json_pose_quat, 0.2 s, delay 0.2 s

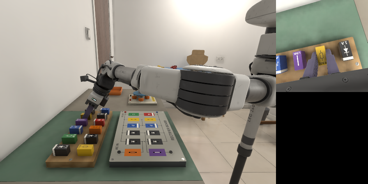R 887 -128 38, 52 -1 -86, -2 -100 0, 19. Base. Camera 690 415 307, -4 -96 -29, -100 3 1
{"arm": {"position": [0.887, -0.128, 0.038], "rotation": [0.001, 0.964, -0.008, 0.267], "gripper": 0.019}, "base": [0.000, 0.000, 0.000]}

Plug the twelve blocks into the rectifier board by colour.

{"arm": {"position": [0.886, -0.127, 0.054], "gripper": 0.000}}
